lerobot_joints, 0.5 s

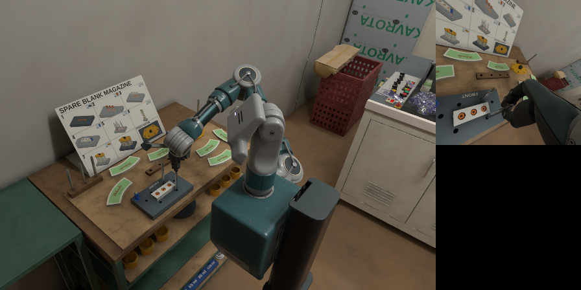R joints 121 30 -110 128 85 -99 137, 431 -82 145, 0 -1 -100, 70 -72 0, 1, tips 14 37 124, 24 52 125, 6 54 125, -10 42 57, -22 41 52. Torso joints 634. Base. Camera -206 537 936, 47 -64 -61, -78 -62 5
{"j1.pos": 121.3, "j2.pos": 30.3, "j3.pos": -110.5, "j4.pos": 127.7, "j5.pos": 84.5, "j6.pos": -99.1, "j7.pos": 137.1, "grip.pos": 1, "thumb_x.pos": 14.5, "thumb_y.pos": 37.4, "thumb_z.pos": 123.7, "index_x.pos": 24.1, "index_y.pos": 52.1, "index_z.pos": 125.1, "middle_x.pos": 5.8, "middle_y.pos": 54.2, "middle_z.pos": 125.3, "ring_x.pos": -9.9, "ring_y.pos": 42.0, "ring_z.pos": 57.1, "little_x.pos": -21.9, "little_y.pos": 41.0, "little_z.pos": 51.8, "t1.pos": 633.5, "forward.pos": 0.0, "left.pos": 0.0, "turn_left.pos": 0.0}

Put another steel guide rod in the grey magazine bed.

{"j1.pos": 120.1, "j2.pos": 29.6, "j3.pos": -111.0, "j4.pos": 128.3, "j5.pos": 83.4, "j6.pos": -98.8, "j7.pos": 138.7, "grip.pos": 0, "thumb_x.pos": 15.6, "thumb_y.pos": 43.4, "thumb_z.pos": 121.8, "index_x.pos": 22.9, "index_y.pos": 48.7, "index_z.pos": 123.9, "middle_x.pos": 6.1, "middle_y.pos": 51.9, "middle_z.pos": 123.7, "ring_x.pos": -10.0, "ring_y.pos": 41.8, "ring_z.pos": 57.7, "little_x.pos": -21.5, "little_y.pos": 41.0, "little_z.pos": 52.3, "t1.pos": 633.5, "forward.pos": 0.0, "left.pos": 0.1, "turn_left.pos": 0.0}
